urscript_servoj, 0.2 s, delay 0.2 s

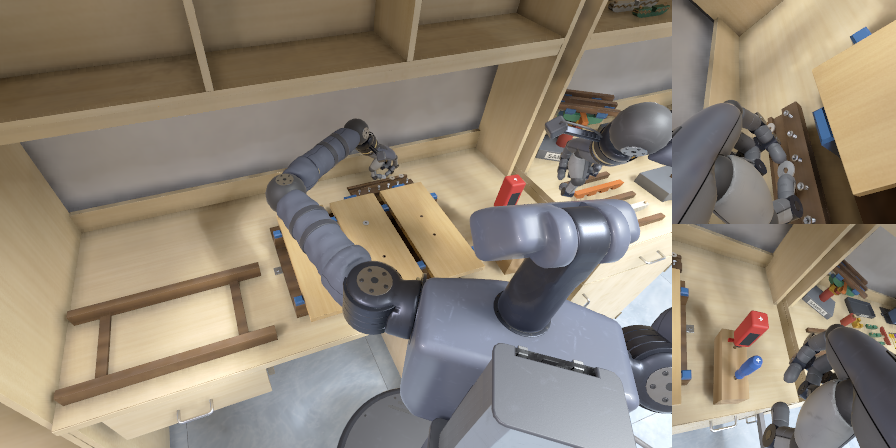R joints 146 35 -87 116 -70 95 -98, 360 -81 1135, 0 0 -100, 100 0 0, 10, tips 18 29 106, 18 65 108, 6 43 74, -10 40 66, -22 39 59. L joints 90 53 -90 73 106 -56 -28, 649 306 838, 0 1 -100, -73 69 0, 5, tips 18 -33 107, 18 -60 108, 7 -45 64, -10 -42 58, -22 -41 52. Torso joints 534. Base. Camera -314 183 1624, 66 19 -72, 28 -96 1
servoj([2.5432, 0.6195, -1.5263, 2.0326, -1.2284, 1.6547, -1.7053]) # right
rq_move(228) # right
set_thumb([0.018, 0.029, 0.106]) # right
set_index([0.018, 0.065, 0.108]) # right
set_middle([0.006, 0.043, 0.074]) # right
set_ring([-0.010, 0.040, 0.066]) # right
set_little([-0.022, 0.039, 0.059]) # right
servoj([1.5692, 0.9242, -1.5702, 1.2819, 1.8442, -0.9820, -0.4862]) # left
rq_move(243) # left
set_thumb([0.018, -0.033, 0.107]) # left
set_index([0.018, -0.060, 0.108]) # left
set_middle([0.007, -0.045, 0.064]) # left
set_ring([-0.010, -0.042, 0.058]) # left
set_little([-0.022, -0.041, 0.052]) # left
set_torso([0.534])
set_base([0.000, 0.000, 0.0000])

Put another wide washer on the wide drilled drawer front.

servoj([2.5460, 0.6179, -1.5248, 2.0263, -1.2264, 1.6583, -1.7091]) # right
set_thumb([0.017, 0.029, 0.106]) # right
set_little([-0.021, 0.039, 0.059]) # right
servoj([1.6478, 1.1526, -1.5849, 1.6998, 1.8513, -1.0227, -0.4169]) # left
rq_move(255) # left
set_thumb([0.018, -0.036, 0.105]) # left
set_index([0.018, -0.056, 0.106]) # left
set_little([-0.021, -0.040, 0.053]) # left
set_torso([0.532])
set_base([0.000, 0.000, 0.0003])
